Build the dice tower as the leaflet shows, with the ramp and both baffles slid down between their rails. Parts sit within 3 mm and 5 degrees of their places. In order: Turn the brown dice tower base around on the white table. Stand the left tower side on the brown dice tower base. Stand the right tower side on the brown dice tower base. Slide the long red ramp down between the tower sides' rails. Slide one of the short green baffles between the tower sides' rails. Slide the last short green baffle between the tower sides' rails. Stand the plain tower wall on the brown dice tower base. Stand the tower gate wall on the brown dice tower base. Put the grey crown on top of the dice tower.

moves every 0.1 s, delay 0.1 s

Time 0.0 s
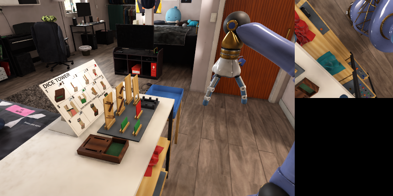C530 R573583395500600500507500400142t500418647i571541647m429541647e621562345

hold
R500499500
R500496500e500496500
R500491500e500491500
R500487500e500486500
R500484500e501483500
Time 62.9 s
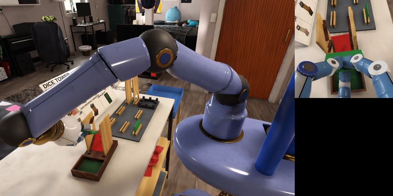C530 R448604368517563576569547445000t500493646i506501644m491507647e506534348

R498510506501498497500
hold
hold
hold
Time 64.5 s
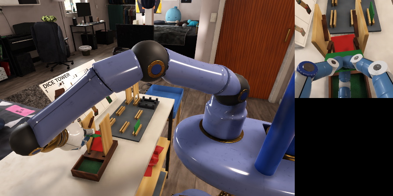C530 R447611374519562576569547445000t500493646i506501644m491507647e504536350

R501504504
R501504504
R501504504
R501503504
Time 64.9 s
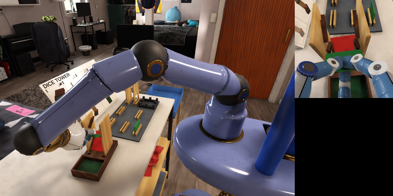C530 R448613376519562576569547445000t500493646i506501644m491507647e504536350

R501503504
R501503504
R502503505
R502503505
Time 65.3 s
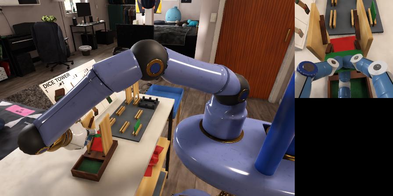C530 R448614378519562576569547445000t500493646i506501644m491507647e504535351

R501503504
R500503503
R500502502
hold
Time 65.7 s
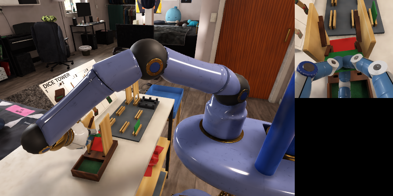C530 R449615379519562576569547445000t500493646i506501644m491506647e503535351

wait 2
Rt500508495i490496494m512492493
Rt500501500i499500500m501500500
Rt500499500i501501500m499500500
Rt500499500i501501500m499501500
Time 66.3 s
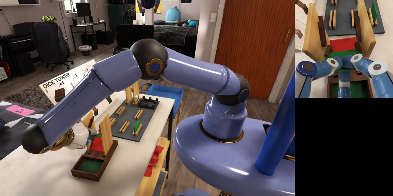C530 R449615379519562576569547445005t500490647i508501645m490508647e503535351

Rt500499499i501501499m499501499
Rt500498499i502502500m498501499
Rt500491499i508507501m492504499
Rt500488500i511510502m493503500
Rt500492501i511511502
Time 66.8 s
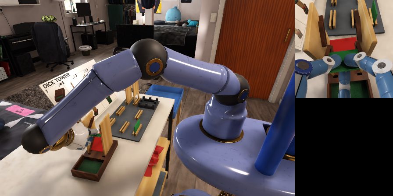C530 R449616379519562576569547445019t500482646i515507645m484510646e503535351

Rt500497501i505505501m498500500
Ri500501500
Ri498498500
hold
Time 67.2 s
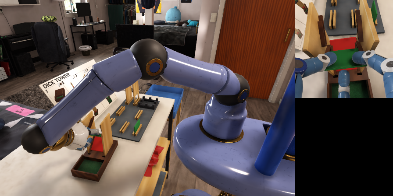C530 R449616379519562576569547445026t500479647i519511646m482510646e503535351

hold
hold
hold
R500498496
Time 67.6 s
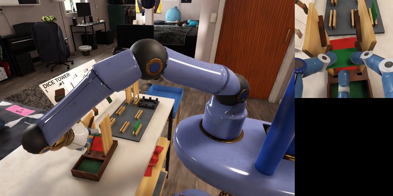C530 R449616379519562576569547445025t500479647i518510646m482510646e503535351

R499495492
R498494490
R498495491
R499497495
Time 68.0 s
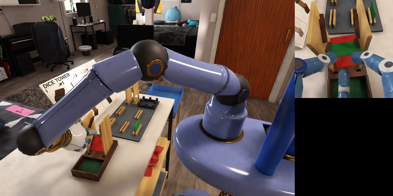C530 R448613376519562576569547445025t500479647i518510646m482510646e504536350

R499499498
hold
Rt500503500i498499500m502499500
Rt500505500i496498500m503498500
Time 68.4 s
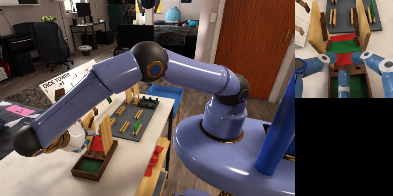C530 R448613375519562576569547445025t500480647i518510646m483510646e504536350

Rt500505500m503498500
Rt500505500i496498500m504498500
Rt500505500i496498500m504498500
Rt500505500i496498500m504498500
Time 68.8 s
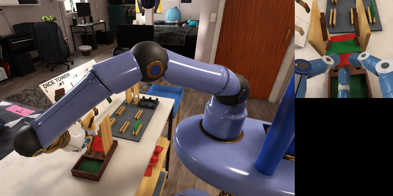C530 R448613375519562576569547445014t500486647i513508646m487508646e504536350

Rt500505500i496498500m504498500
Rt500505500i496498500m504498500
Rt500505500i496498500m504497500
Rt500505500i496497500m504497500
